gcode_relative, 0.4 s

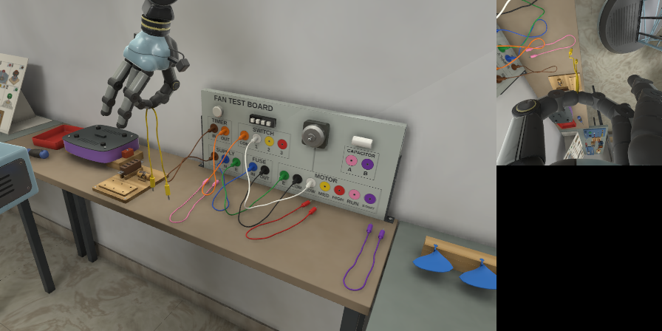R 523 -93 340, 6 24 -97, -94 33 2, 0, tips 0 -12 159, 30 94 176, 0 5 162, -30 94 176. Camera -171 -590 601, 84 29 -45, 34 -94 2

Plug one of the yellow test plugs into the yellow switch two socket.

G4 P0
